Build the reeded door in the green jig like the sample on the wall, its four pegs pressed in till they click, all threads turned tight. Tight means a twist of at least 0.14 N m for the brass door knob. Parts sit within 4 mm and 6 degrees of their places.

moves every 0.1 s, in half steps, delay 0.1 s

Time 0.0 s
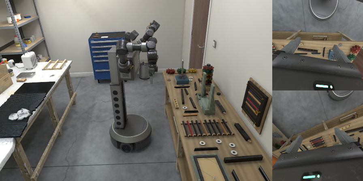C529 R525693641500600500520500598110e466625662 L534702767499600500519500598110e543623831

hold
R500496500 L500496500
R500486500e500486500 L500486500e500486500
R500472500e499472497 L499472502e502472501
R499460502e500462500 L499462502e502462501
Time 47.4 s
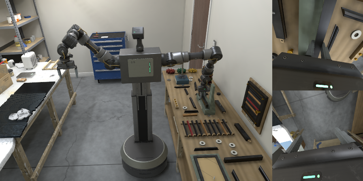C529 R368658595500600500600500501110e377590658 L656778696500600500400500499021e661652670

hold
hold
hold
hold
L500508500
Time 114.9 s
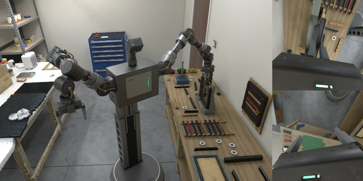C529 R413658460500600500586500550110e389590519 L656721686500598479400500498013e601614688

hold
hold
hold
hold
L501510498503500499500
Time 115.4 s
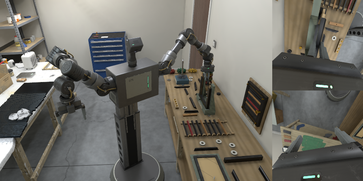C529 R413658460500600500586500550110e389590519 L655721686500598479400500498013e601614688

L502522496507500499500
L499528497509502500500
L500526500509502500500
L500524500
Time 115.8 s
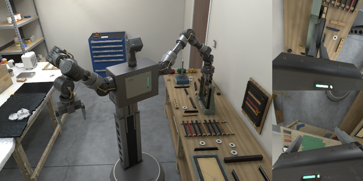C529 R413658460500600500586500550110e389590519 L656726685500599484400500499013e604616687

L500518500
L499514497
L498512495
L500514496
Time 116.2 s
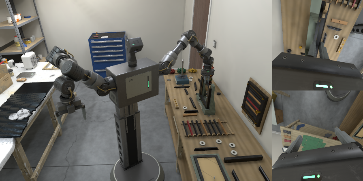C529 R413658460500600500586500550110e389590519 L656730685500599485400500499013e606618687

L501516498
L502522501493500501500
L501530503488500501500
L501552503491500500500e507546522
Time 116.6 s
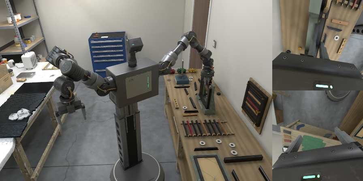C529 R413658460500600500586500550110e389590519 L656734684500598482400500499013e607622689

L499574502
L500586500
L501586498
L501586498
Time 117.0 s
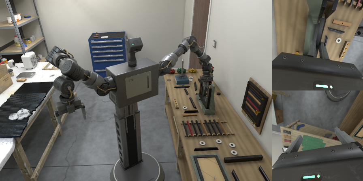C529 R413658461500600500586500550110e389590519 L656750685500598479400499499013e612636691

L500584500
L498584499
L500578500
L500564500
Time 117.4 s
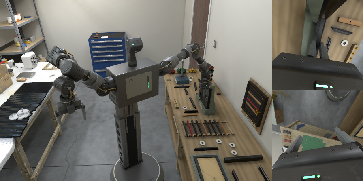C529 R413658460500600500586500550110e389590519 L656769685500598479400499499013e619650687

L500546500
L498532499
L499520497
L499510497
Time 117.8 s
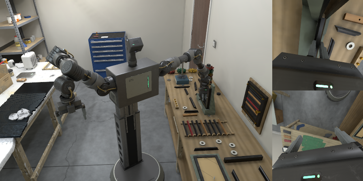C529 R413658460500600500586500550110e389589519 L656779685500598480400500499014e622656685

hold
hold
hold
L501506498500500500513
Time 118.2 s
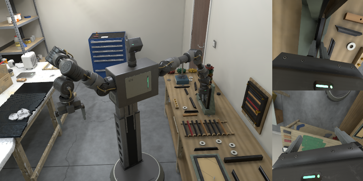C529 R412658460500600500586500550110e389590519 L656779685500598480400500499013e622656685

hold
hold
L500502500
L500490500e489490512
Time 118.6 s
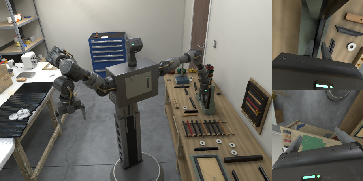C529 R412658460500600500586500550110e389590519 L656779685500598480400500499026e622657684

L499468502
L496444507
L491430513
L480422517
